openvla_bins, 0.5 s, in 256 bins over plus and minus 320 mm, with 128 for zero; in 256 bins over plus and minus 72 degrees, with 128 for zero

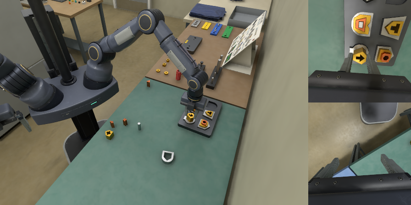R -506 118 675, 1 69 73, 83 -40 38, 110. L 183 61 962, 1 69 72, 89 32 -32, 35. Base. Camera 807, -1 -69 -72

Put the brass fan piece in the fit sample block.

128 128 128 128 128 128 255 128 130 130 128 128 128 0 128 128 128
